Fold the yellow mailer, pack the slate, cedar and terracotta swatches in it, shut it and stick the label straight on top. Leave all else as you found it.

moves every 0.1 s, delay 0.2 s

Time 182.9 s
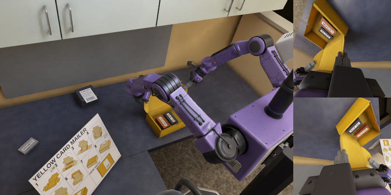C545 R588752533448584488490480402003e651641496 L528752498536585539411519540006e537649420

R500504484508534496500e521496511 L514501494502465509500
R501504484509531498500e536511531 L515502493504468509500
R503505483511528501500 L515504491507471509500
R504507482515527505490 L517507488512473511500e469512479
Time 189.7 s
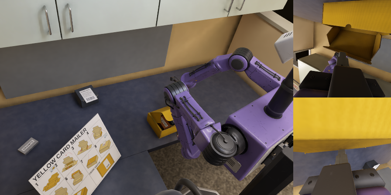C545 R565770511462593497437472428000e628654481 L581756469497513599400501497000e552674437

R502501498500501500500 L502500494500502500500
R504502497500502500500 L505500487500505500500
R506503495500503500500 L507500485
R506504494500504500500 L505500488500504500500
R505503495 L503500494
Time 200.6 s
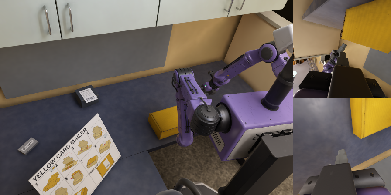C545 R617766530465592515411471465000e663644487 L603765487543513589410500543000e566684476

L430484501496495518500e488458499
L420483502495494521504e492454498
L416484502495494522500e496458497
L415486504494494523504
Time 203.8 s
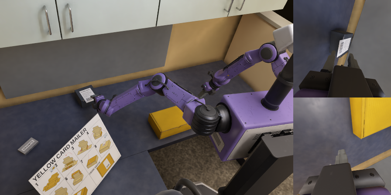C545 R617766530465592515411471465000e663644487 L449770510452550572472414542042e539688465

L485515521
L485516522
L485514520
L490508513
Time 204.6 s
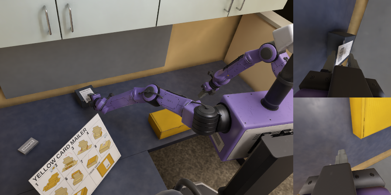C545 R617766530465592515411471465000e663644487 L443777519452550572472414542038e532699456

L501496500
L500497500500500500500
hold
hold
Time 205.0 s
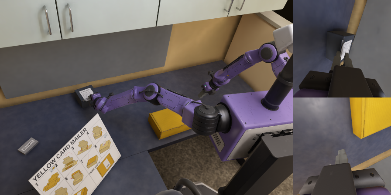C545 R617766530465592515411471465000e663644487 L443776519452550572472414542014e533697457

L500499500500500500486
hold
hold
hold
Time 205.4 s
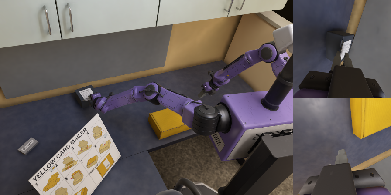C545 R617766530465592515411471465000e663644487 L443775519452550572472414542001e533697458

hold
hold
L500499500
L500491500
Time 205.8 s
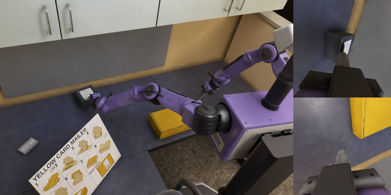C545 R617766530465592515411471465000e663644487 L443775519452550572472414542000e533697458

L500481500e506485510
L500469499e509476515
L501460499
L502451497
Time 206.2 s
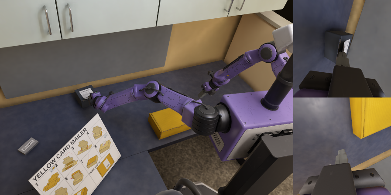C545 R617766530465592514411471465000e663644487 L443773519452551572472414542000e533695459

L503448497
L502459497
L501474498
hold
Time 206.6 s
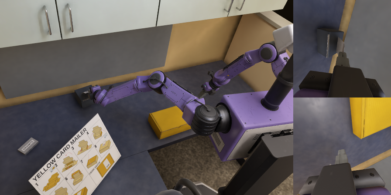C545 R617766530465592514411471465000e663644487 L443760519452550572472414542000e537684464

hold
hold
hold
L522489507500501500500
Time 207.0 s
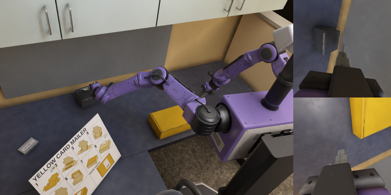C545 R617766530465592515411471465000e663644487 L444754518452550572472414542000e538679465

L544479513500502500500e535471520
L565472515500503501500e555462527
L576471512e565462526
L580474506501502502500e570465521
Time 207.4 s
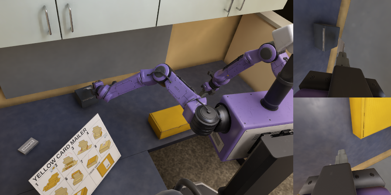C545 R616766530465592515411472465000e663644487 L450751520453550573472414542000e541675467

L582478500502501503500e572468515
L582483494503500503500e563463506
L582487490503500504500e551456497
L583491486e536450489
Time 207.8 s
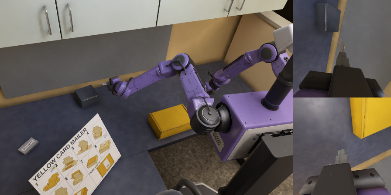C545 R617766530465592514411471465000e663644487 L474743522454549574475413542000e561664474

L584495484502501503500e525449484
L585499483e515452481
R497499498499499501500 L584502481501501502500e507457480
R480496487493496505500 L584505480500502501500e498463480
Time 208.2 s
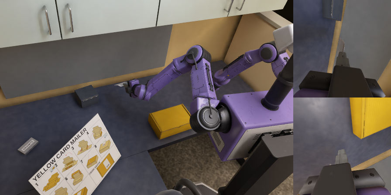C545 R617766530465592514411471465000e663644487 L499740517452545575478411539000e575651472

R461492475486493510500 L584507479500502501500e493472483
R444488464480490514500 L584510477500503500500e491481488
R436485459477489516500 L583512476500503499500e492491494
R434484457476488517500 L582515475499503499500e499500500
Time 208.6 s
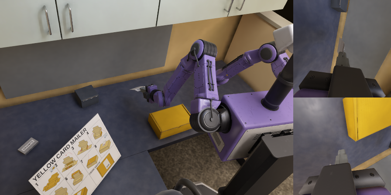C545 R613765527461592509413466464000e663644487 L521742512452544576479410539000e577639466

R437484459477488517500 L581517474499504498500e502508505
R454488470483491513500 L580520472498505498500e506516510
R473492482489494508500 L580523471497505497500e504524514
L579525470497505496500e506531517
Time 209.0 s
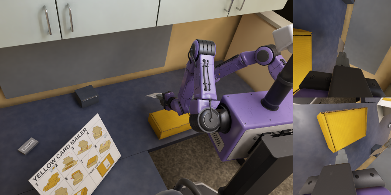C545 R593761515447583483425444465000e662650489 L545746504454545577480411540000e576637465

L574525471497505496500e506535518
L555520478498504496500e505529514
L532512486
L514505494
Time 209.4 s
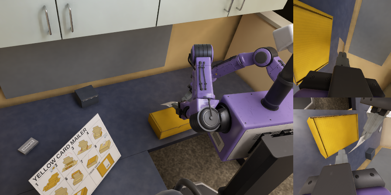C545 R586759511442577472431436467000e661654491 L571754494461549578479413544000e577645470

hold
hold
hold
L501506500
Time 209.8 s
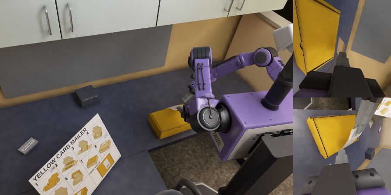C545 R586759511442577472431436467000e662654491 L576756491463550578478413545000e578650472

L501512500e498514505
L500518500e494523507
R497500499 L500520499e494524508
R487504493 L501521497e499526507
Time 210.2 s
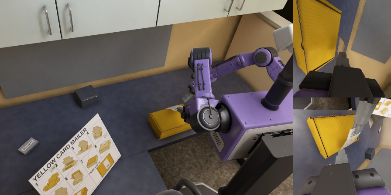C545 R586759511442577472431436467000e662654491 L577757491463550578478413545000e578651472

R474508486 L503520494500501500500e498526507
R465515480 L504520492e496528506
R461520478e478526492 L505520490
R465526480e481531494 L504521491
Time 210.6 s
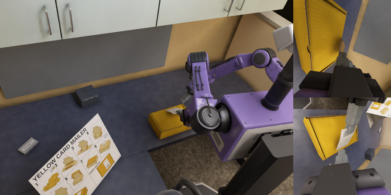C545 R582761509442577472431436467000e660656490 L577764490463550578478413545000e577659475

R472529483e488534499 L504521491e500527504
R482530489e494533501 L504521493e496529503
R489529494e497531502 L503520494e494527502
R494527497 L502515496
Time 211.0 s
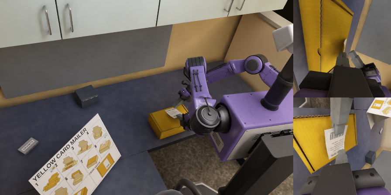C545 R572767503442577472431436467000e653664488 L578769488463550579478413545000e577667476

R497523499 L501509498500500500510
R499517499 L500504499499500500509
hold
hold
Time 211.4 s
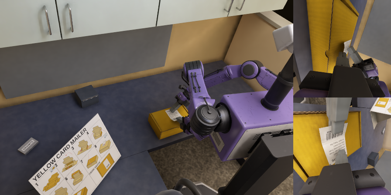C545 R570776502442577472431436467000e652673489 L579774487463550579479413545010e576673477

L500500500500500500507
L500499499
L501497498
L503495494
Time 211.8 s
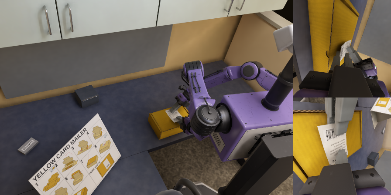C545 R570777502442576472431435467000e653675489 L579775486463550578479413545015e576674477

L504493490
L506493487e503501500
L508492483e502504500
L510491480e504505500
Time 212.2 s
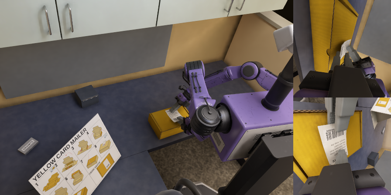C545 R570777502441576473431435467000e653675489 L580773484463550578479413545015e577673477

L511490477e507506500
L509492482e506505500
L505495489
hold
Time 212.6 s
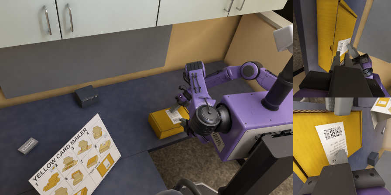C545 R570777502441576473431435467000e653675489 L583770478463550578479413545015e578674477

L500500499
hold
hold
R502497496 L504493491
R504492492 L509486481e510498500
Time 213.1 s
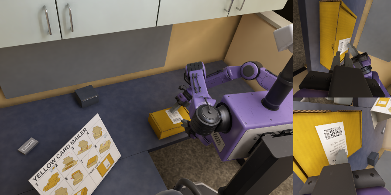C545 R570777502441576473431435467000e653675489 L584769476463550578479413545015e579675477

R507492485 L514479472e514498500
R510496480 L516477470e515501499
R509504482 L512482476e511503499
R506510489 Le506502500
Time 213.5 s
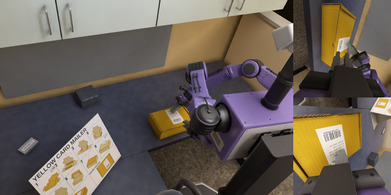C545 R570775500442577472431436467000e653672489 L586765471463550578479414546015e581675477

R502511495
R501507498
R502498496
R504492493
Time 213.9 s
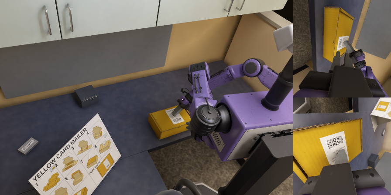C545 R572777496442576472431436467000e654671490 L589762466463550578479413545015e584675477

R507492485
R509496481
R509504483
R506511488
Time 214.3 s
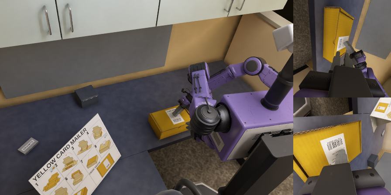C545 R573775494442577473431436467000e655669490 L588762466463550578479413545015e584675477

R503511495
R501506498
R502498497
R504492493
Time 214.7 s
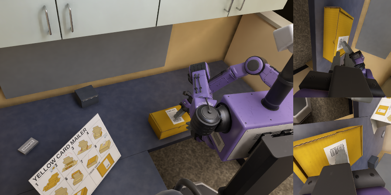C545 R575777490442577472431436467000e656669491 L589762466463550578479413545015e584675477

R507492486
R509495481
R508504483
R505511489
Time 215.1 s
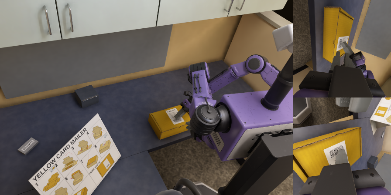C545 R576776488442577472431436467000e657667492 L588762466463550578479413545015e584675477

R503511495
hold
R501505499
hold
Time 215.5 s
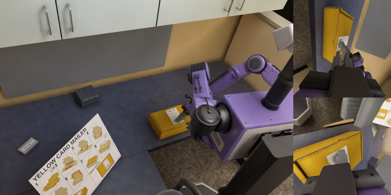C545 R578777484442576472431436467000e659668493 L589762466463550578479413545015e584675477

hold
hold
R501495499 L500500500500500500517
R503484500500500499513 L500500500500500500534
R511467505
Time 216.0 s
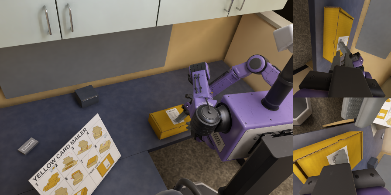C545 R578777484441576473431435467000e659668493 L589762466463550578479413545015e584675477

R522453512500500499518
R536451522
R548458530500500500512
R557469538
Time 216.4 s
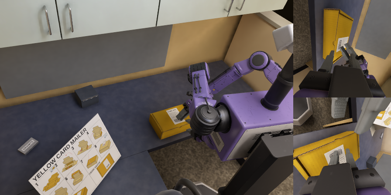C545 R580770486442577473431436467025e662661493 L588762466463550578479413545049e584675477

R561476541499500500513
R563481543
R560483541
R545488530 L500500500
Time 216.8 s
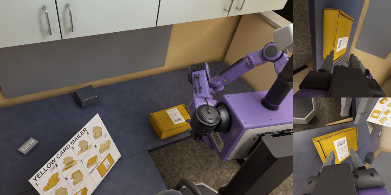C545 R595759495442577473431436467050e674649495 L589762466463550578479413545049e584675477

R527493518
hold
R504499503
hold
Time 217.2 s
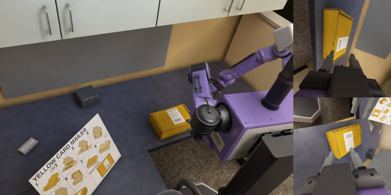C545 R611755505442577473431436468050e684644495 L589762466463550578479413545049e584675477

hold
hold
hold
hold
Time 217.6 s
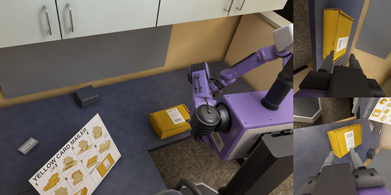C545 R612755506442577472431436467050e685644495 L589762466463550578479413545049e584675477

hold
hold
hold
hold
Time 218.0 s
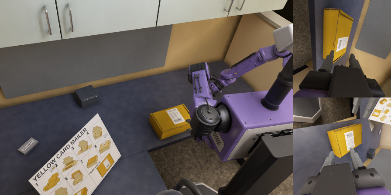C545 R612755506442577472431436467050e685644495 L589762466463550578479413545049e584675477

hold
hold
hold
hold
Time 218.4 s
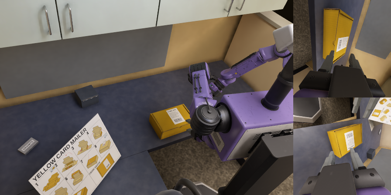C545 R612755506442577472431436467050e685644495 L589762466463550578479413545049e584675477

done
